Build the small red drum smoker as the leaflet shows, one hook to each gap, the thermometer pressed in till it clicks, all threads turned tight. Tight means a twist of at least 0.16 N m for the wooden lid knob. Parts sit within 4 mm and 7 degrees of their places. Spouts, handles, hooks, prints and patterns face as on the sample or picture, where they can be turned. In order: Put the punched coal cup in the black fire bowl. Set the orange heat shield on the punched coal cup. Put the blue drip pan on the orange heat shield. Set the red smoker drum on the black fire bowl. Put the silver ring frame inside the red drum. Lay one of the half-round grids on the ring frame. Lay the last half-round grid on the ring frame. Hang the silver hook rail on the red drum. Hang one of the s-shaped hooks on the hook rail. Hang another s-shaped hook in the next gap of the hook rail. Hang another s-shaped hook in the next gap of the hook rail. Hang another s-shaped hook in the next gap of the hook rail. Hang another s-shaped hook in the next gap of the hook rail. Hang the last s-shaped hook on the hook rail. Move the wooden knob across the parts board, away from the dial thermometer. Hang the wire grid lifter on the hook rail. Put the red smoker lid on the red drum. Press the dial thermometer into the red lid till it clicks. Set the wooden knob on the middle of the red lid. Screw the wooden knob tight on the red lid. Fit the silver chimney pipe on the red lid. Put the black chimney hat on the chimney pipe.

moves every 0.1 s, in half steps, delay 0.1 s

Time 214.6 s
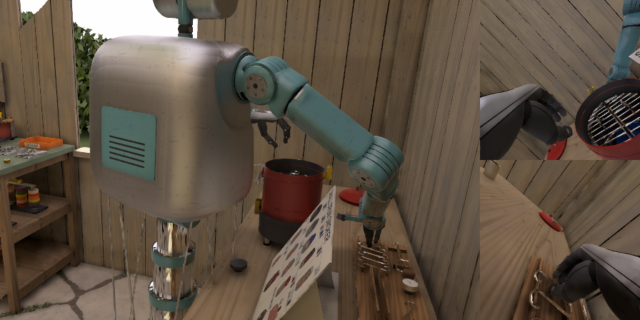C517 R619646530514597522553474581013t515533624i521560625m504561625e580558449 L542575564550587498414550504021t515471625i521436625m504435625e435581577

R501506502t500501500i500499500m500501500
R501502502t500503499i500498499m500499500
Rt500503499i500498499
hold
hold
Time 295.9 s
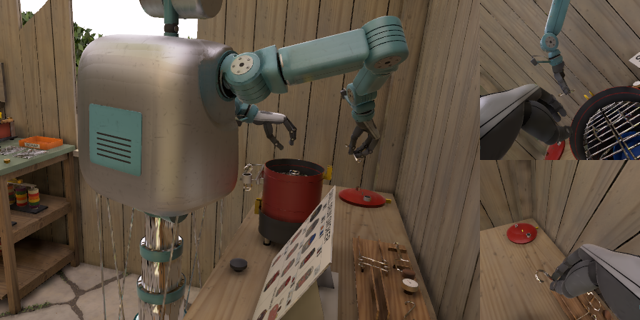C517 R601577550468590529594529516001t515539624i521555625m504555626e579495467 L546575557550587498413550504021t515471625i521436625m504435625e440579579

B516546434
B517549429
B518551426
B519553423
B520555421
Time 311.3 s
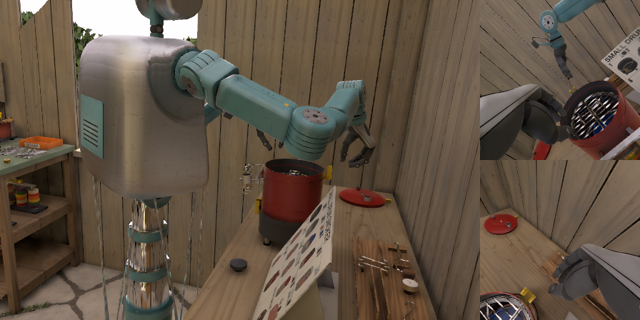C517 R592577528468589533594534498013t515533625i521561626m505561626e544544451 L538577558535594495408535516021t515471625i521436625m504435625e451576608

B492448569
B492451564
B492456558
B493461551
B494467543
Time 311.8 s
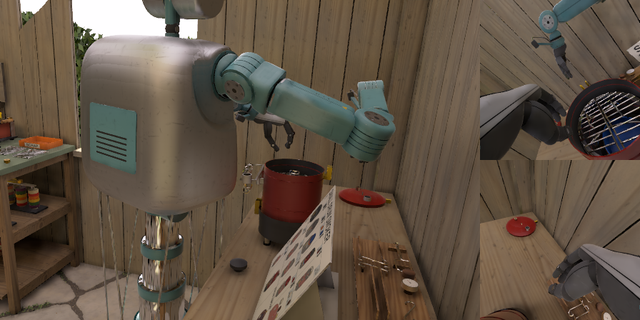C517 R603577543461589524591534522013t515533625i521561626m505561626e576544456 L544577558535594504407535493021t515471625i521436625m504435625e447576584

R499500503 B494473536
B495479528
B497485519
B499492510
hold
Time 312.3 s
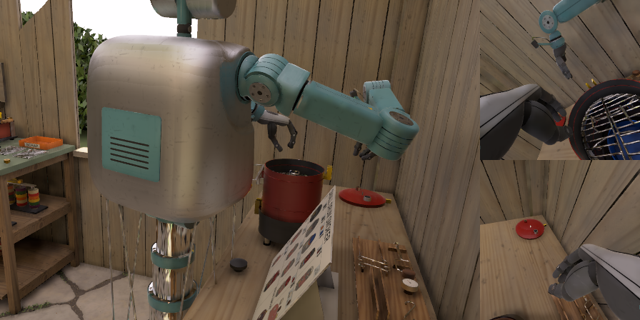C517 R607577550459589520588534532013t515533625i521561626m505561626e592544462 L546577559534594508408535483021t515471625i521436625m504435625e447576573

hold
hold
hold
hold
hold
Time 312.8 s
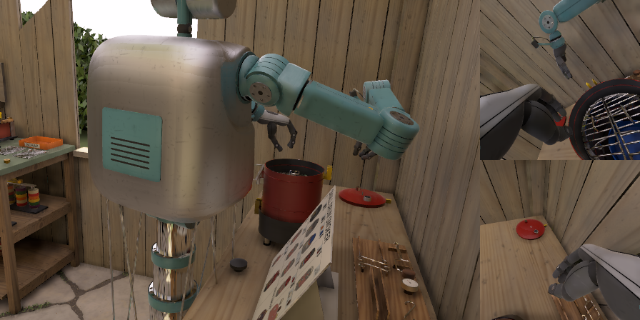C517 R607577551459589520588534532013t515533625i521561626m505561626e592544463 L546577559534594508408535482021t515471625i521436625m504435625e447576572

hold
R502518487502494495500
R503540473502490487500
R504562457503484480500
R506576449504478475500
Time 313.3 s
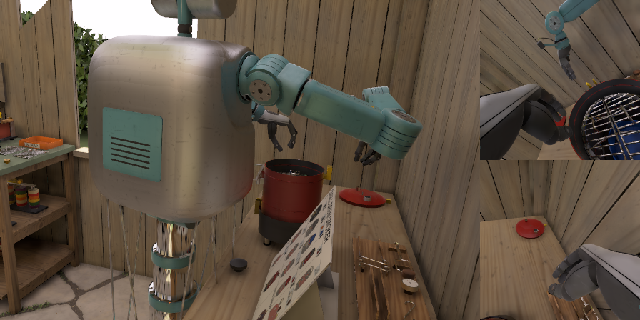C517 R607582548462590519589530535013t515533625i521561626m505561626e592543458 L546577559534594508408535482021t515471625i521436625m504435625e447576572

R507586442503476473500
R507588439505476472500
R506586437505476472500
R504586436503474473500
R502582437503474473500
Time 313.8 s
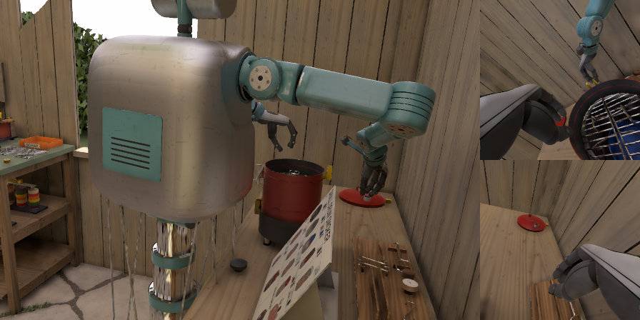C517 R610606531484597516583505556013t515533625i521561626m505561626e591527444 L546577559534594508408535482021t515471625i521436625m504435625e447576572

R502580437504476475500
R502574437504478475500
R502572437504478475500
R501570436504478475500
R499568432504478475500
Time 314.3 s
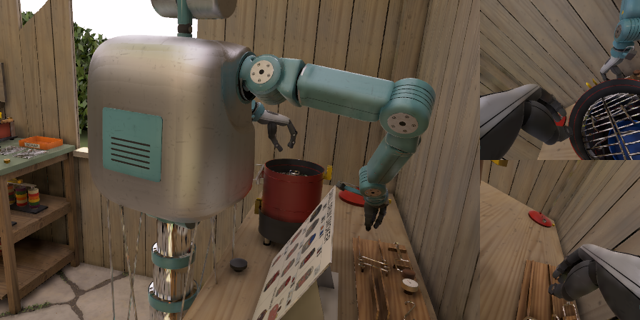C517 R611626514502598518568485572013t515533625i521561626m505561626e590526442 L546577559534594508408535482021t515471625i521436625m504435625e447576572

R498556439504480477500
R497540454502484483500
R499524473501490490500e492518493
hold
hold
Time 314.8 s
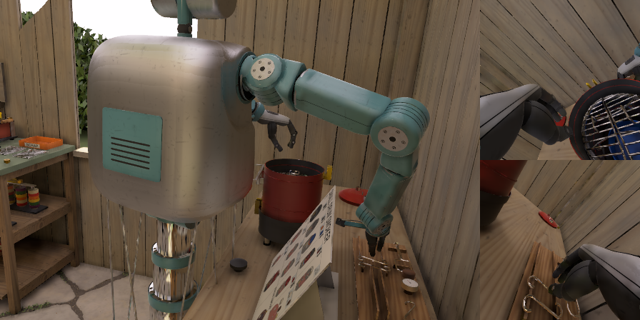C517 R611637502514597521554474580013t515533625i521561626m505561626e586535437 L546577559534594508408535482021t515471625i521436625m504435625e447576572

hold
hold
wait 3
R503516505500498500500
R506532511
R506534511500498500500
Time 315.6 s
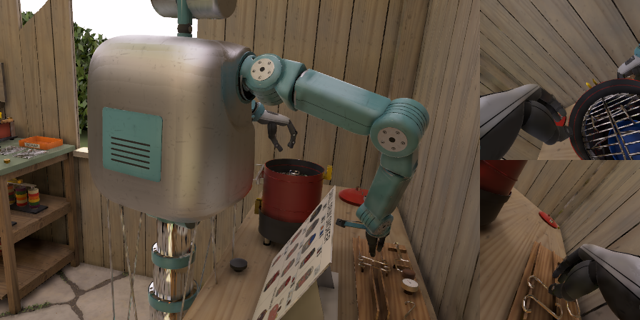C517 R611638503514597521554475580013t515533625i521561626m505561626e585537437 L546577559534594508408535482021t515471625i521436625m504435625e447576572

R505528509
R503524505
R502520504t500504500i500496500m500497500
R502512504t500505498i500497499m500499499
R501506502t501507498i500497499m500498499
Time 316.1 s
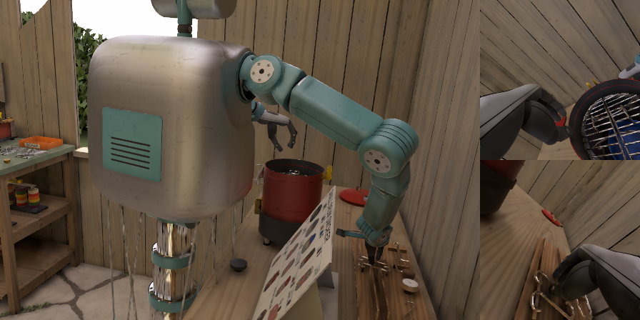C517 R613646505514597521553474581012t515533625i521560626m505560626e581547436 L546577559534594508408535482021t515471625i521436625m504435625e447576572

R500502500t500502499
Rt500503500i500498500m500498500
Rt500502500
hold
hold
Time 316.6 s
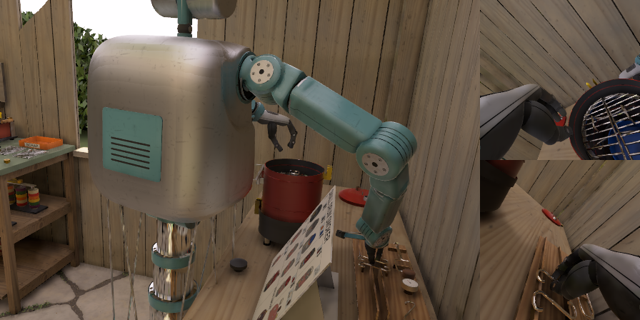C517 R613647505514597521553475581003t515539624i521557625m505558625e580548436 L546577559534594508408535482021t515471625i521436625m504435625e447576572

Rt500502499i500498499
hold
hold
R500480500
R502460504
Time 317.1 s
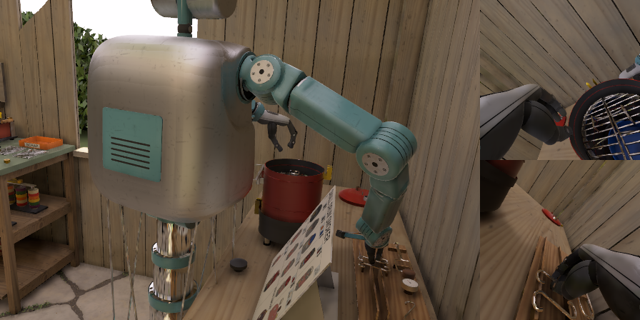C517 R613646505514597521553475581002t515539624i521556625m505557625e580548436 L546577559534594508408535482021t515471625i521436625m504435625e447576572

R502440517501508506500
R503430535502516512500
R503420551501522518500
R503414560500528521500
R501412564499530523500
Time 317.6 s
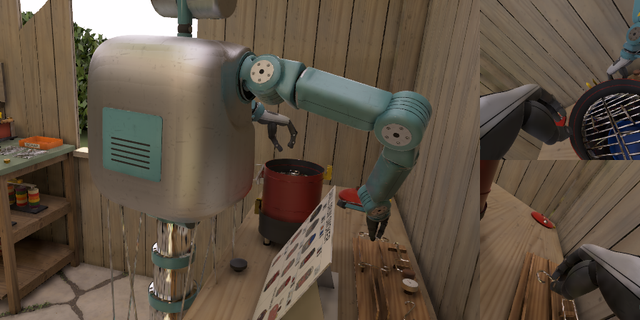C517 R613629513507597521565479573002t515539624i521556625m505557625e588532440 L546577559534594508408535482021t515471625i521436625m504435625e447576572

R498412563500530525500
R496412564502530524500
R495414565502532524500
R491416567500532525500
R489418568500530525500
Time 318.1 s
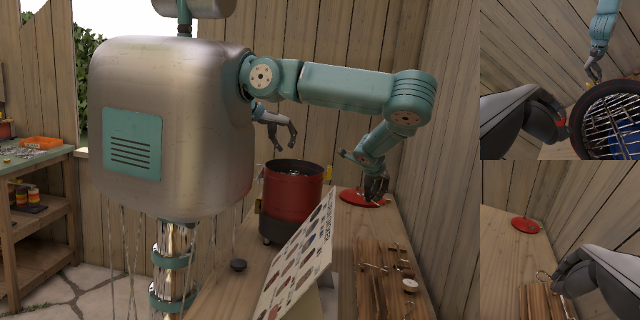C517 R612608529494597522584493554002t515539624i521556625m505557625e591522444 L546577559534594508408535482021t515471625i521436625m504435625e447576572

R488418566500528525500
R488420566502528524500
R488424566501528522500
R489432563500526521500
R491448550500520516500
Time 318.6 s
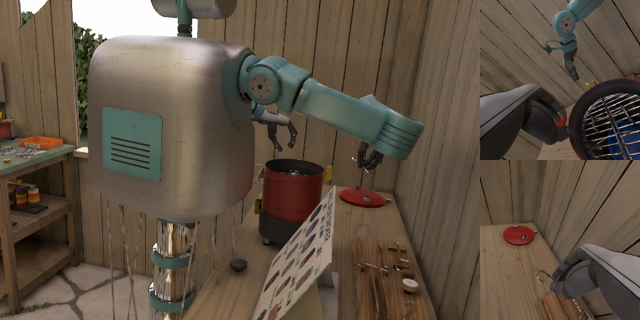C517 R608584548478594526595514528002t515539624i521556625m505557625e591542453 L546577559534594508408535482021t515471625i521436625m504435625e447576572

R493464533500514512500
R497482515
hold
hold
hold
hold
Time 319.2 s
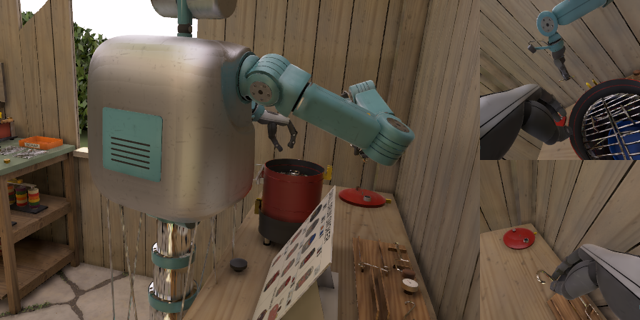C517 R607578554474592528596521520002t515539624i521556625m505557625e591548465 L546577559534594508408535482021t515471625i521436625m504435625e447576572

R500500500500502500500 B500502498
B501506492
B503512484
B505519475
B507525466
B508531458
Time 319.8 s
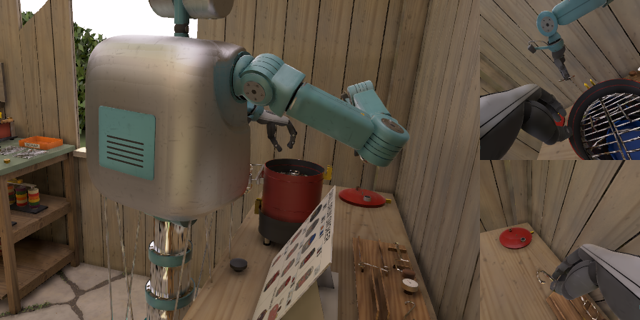C517 R606578551475592530597521515002t515539624i521556625m505557625e586548462 L545577558534594506407535487021t515471625i521436625m504435625e447576576

B509536451
B511540445
B513545439
B514549434
B515552429
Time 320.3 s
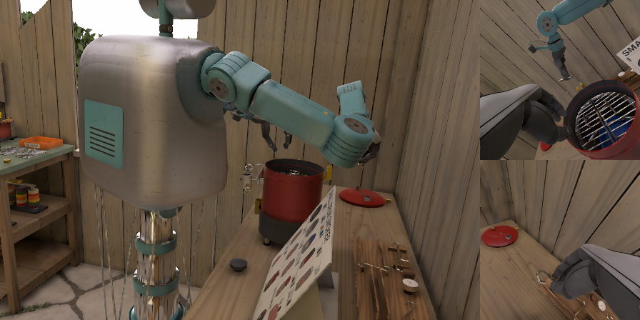C517 R599578538481592534598521496002t515539624i521556625m505557625e562548455 L541577557535594499406535505021t515471625i521436625m504435625e448576594

B516554425
B517556422
B518558421
B518559420
B518559420
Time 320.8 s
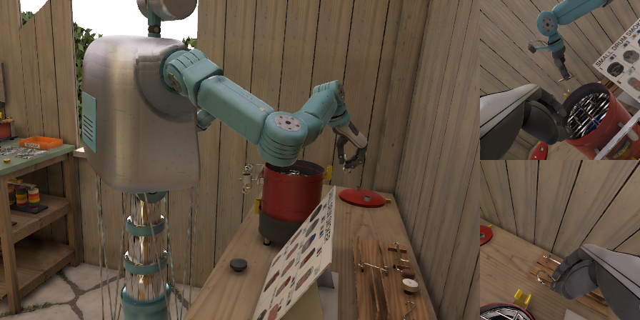C517 R585578521492592538592521468002t515539624i521556625m505557625e526548453 L535577557533594489412535532021t515471625i521436625m504435625e457576619

B517558420
B517556422
B516554425
Rt501502500i499499500m500498499 B515551430
B514548434
